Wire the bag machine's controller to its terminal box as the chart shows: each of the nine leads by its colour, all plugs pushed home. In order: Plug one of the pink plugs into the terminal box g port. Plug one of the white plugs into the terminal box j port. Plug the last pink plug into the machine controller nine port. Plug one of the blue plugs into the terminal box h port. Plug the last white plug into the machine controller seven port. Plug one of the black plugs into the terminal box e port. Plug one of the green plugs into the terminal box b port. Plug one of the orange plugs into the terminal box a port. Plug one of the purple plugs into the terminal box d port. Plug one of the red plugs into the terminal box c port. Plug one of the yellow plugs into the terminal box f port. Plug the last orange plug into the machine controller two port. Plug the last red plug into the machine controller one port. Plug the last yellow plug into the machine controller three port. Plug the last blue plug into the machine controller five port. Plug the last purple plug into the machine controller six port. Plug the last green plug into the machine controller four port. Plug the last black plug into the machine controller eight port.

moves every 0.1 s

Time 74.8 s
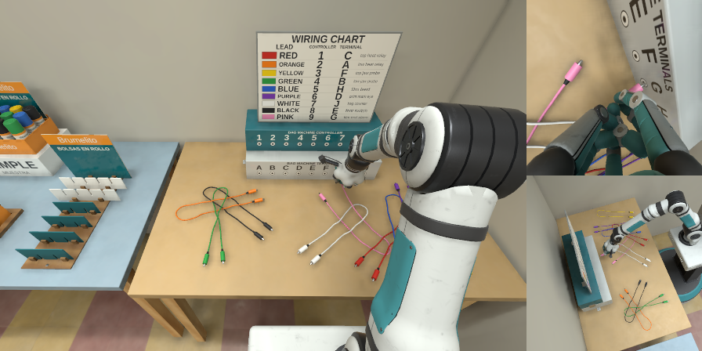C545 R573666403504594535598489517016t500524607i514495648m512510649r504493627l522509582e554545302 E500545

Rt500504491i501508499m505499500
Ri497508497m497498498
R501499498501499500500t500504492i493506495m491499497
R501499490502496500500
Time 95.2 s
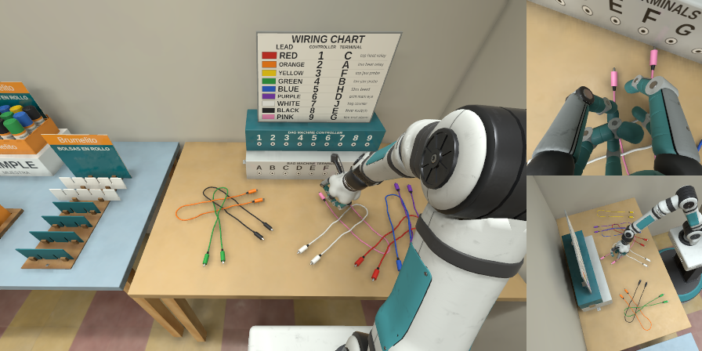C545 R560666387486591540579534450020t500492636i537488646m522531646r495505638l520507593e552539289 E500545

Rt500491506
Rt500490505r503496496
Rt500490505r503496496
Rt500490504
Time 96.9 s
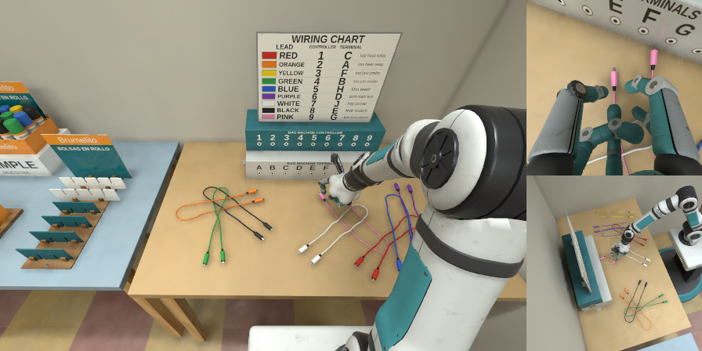C545 R560666387486591540579534450037t500472647i537488646m522531646r507490619l520507592e552539289 E500545

Rr502497496
Rr502497496
Rm499498500r502498495
Rm499498501r502498496
Rm497495499r502498496
Rm497496498r502497495
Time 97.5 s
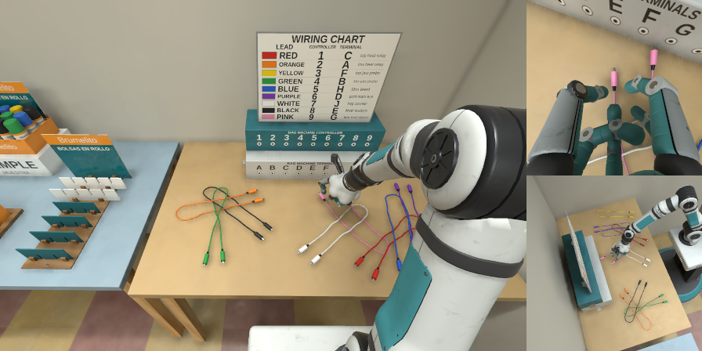C545 R560666387486591540580534450035t500472647i537488646m521528646r508489617l521507591e552539289 E500545

Rm496496498
Rm496496498
Rm497496498
Rm497495498
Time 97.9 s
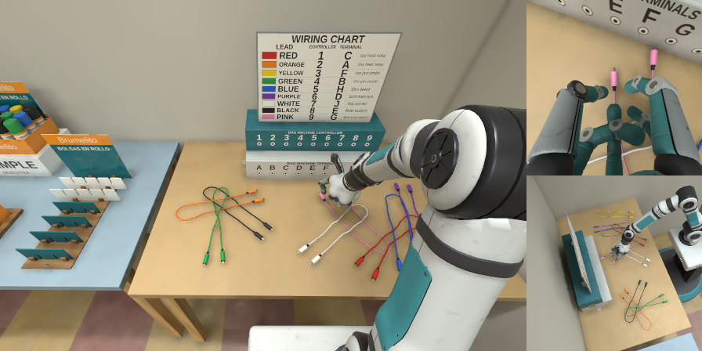C545 R560666387486591540579534450032t500472647i537488646m517523644r508489617l521507591e552539289 E500545

Rm497495498
Rm497496498
Rm497496498
Rm497496498
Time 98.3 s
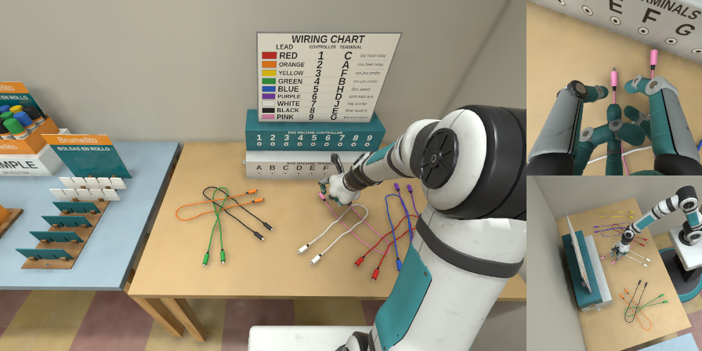C545 R560666387486591540579534450028t500472647i537488646m514519642r508489617l521507591e552539289 E500545

Rm497496497
Ri498501501m497496498
Rm497496498
Rm497496498
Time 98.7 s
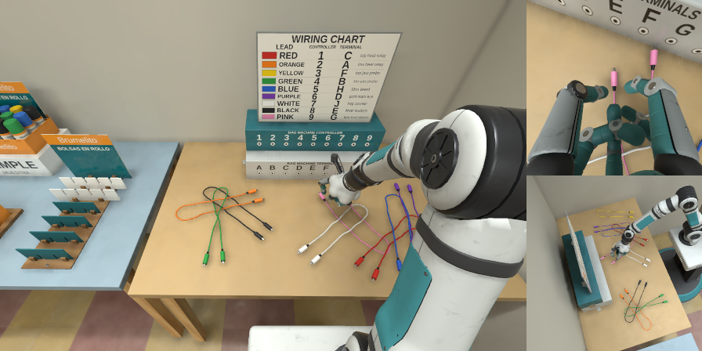C545 R560666387486591540579534450024t500472647i536489647m510514639r508489617l521507591e552539289 E500545

Ri498501500m497496497
Ri497501500m497496497
Rm497496497
Ri497501500m497496497
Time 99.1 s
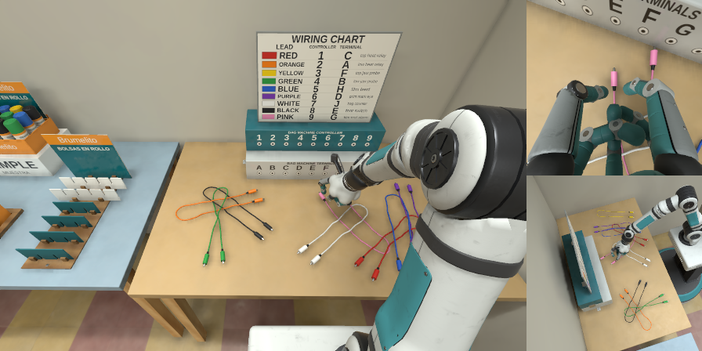C545 R560666387486591540579534450020t500472647i533490647m507510636r508489617l521507591e552539289 E500545

Ri497501500m497496497
Ri497501500m497496497
Ri497501500m497496497
Ri496501500m497496497
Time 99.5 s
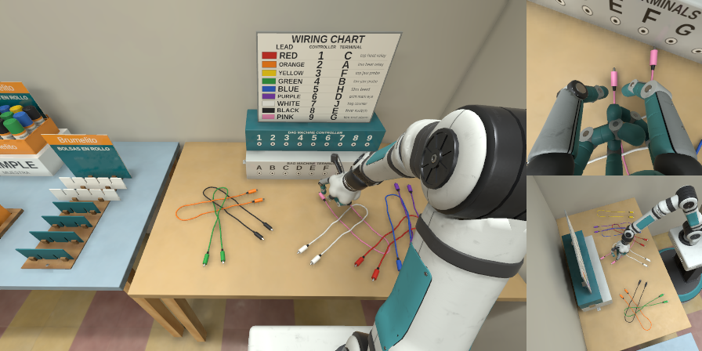C545 R560666387486591540579534450017t500472647i530491647m504505633r508489617l521507591e552539289 E500545

Rm497497497
Rm497497497
R500504501m497495495r503497494
R498512506499500500500t500502499m497495495
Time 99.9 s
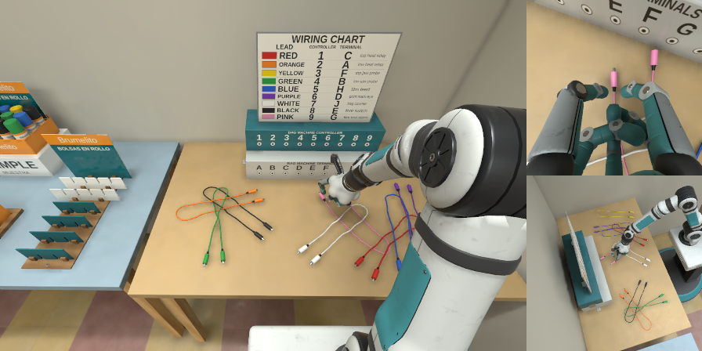C545 R559667387486591539579534450015t500472647i527491647m503503631r508488616l521507590e553539290 E500545

R497519509498500499500t500502498m497495495r503497494
R497522509498500499500m496496495r503497494
R498521506t500502499r503497494
R500516502t500503498m496496495r503497494
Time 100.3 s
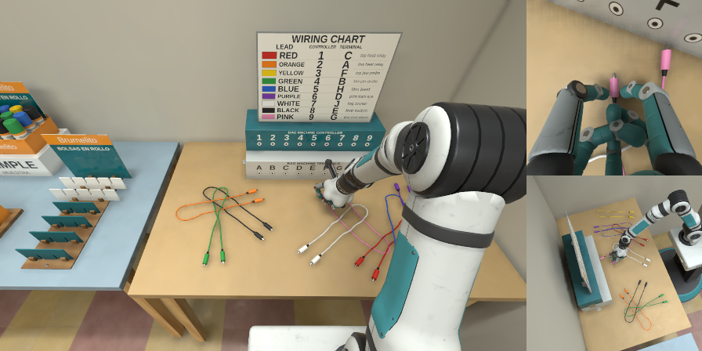C545 R558677391487592537580532449014t500474645i527491647m502501630r509487615l521507589e553544299 E500545

R501509499500500500500r503497494
Rr503497494
Rm495497495r503497494
Rm495497495
Rr503497494
Rm495497495
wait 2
Rt500503503i497501501m495497495r503498494
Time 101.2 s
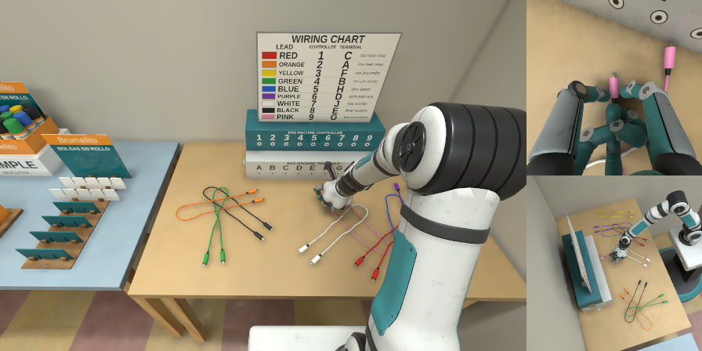C545 R558678391487592537580532449012t500477643i527491647m502500629r509486614l521507589e554545301 E500545

hold
Rt500503502
Rt500507499i497501500
Rt500509498i497501501r503498494
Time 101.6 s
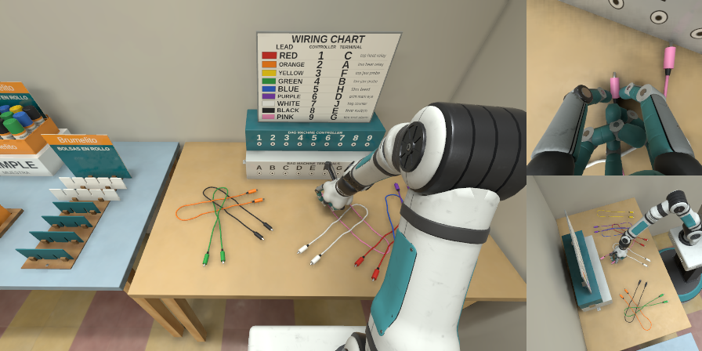C545 R558678391487592537580532449009t500482645i524492648m502500629r509486613l521507589e554545301 E500545

Rt500510496i497501500
Rt500511495
Rt500510495i495499500
Rt500504498i495498500
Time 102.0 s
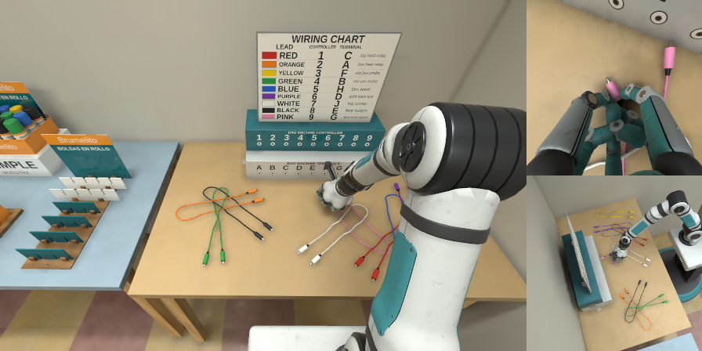C545 R558678391487592537580532449003t500491642i525494650m502500629r509486613l521507589e554545301 E500545

Rt500496501
Rt500494502
hold
hold
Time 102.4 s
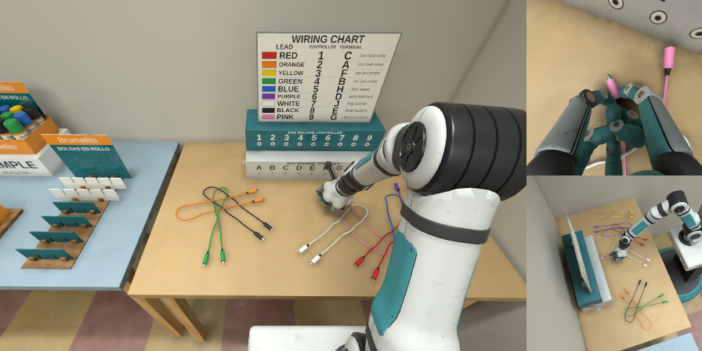C545 R558678391487592537580532449006t500486644i525492650m502500629r509486613l521507589e554545301 E500545

R500498499
R500496499
R500492500
R501489500
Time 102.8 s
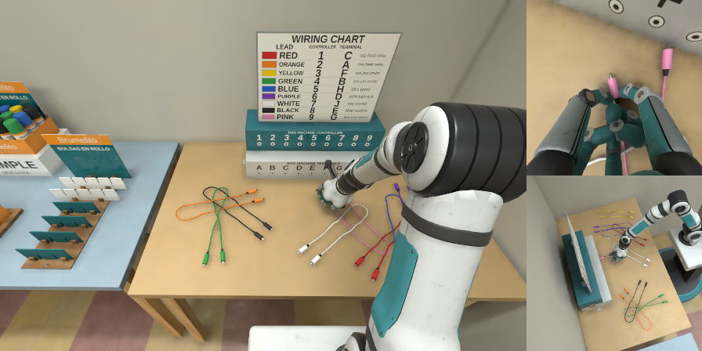C545 R558676391487592537580532449007t500485644i524492651m502500629r509486613l521507589e553544300 E500545

R501487499
R501487499
R500492499
hold
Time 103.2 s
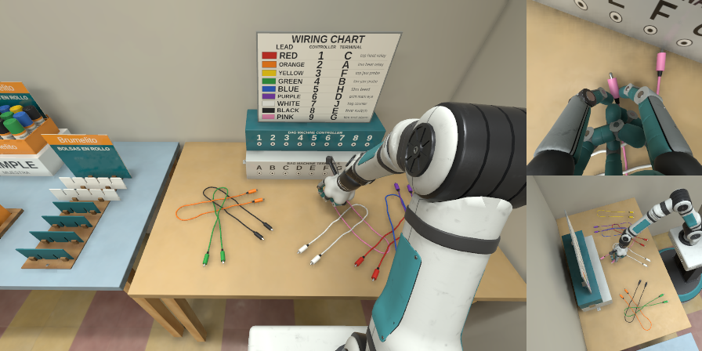C545 R558672391487592537580532449007t500484645i524492650m502500629r509486613l521507589e553542297 E500545

hold
R501499499
hold
hold
R501499500500501500500
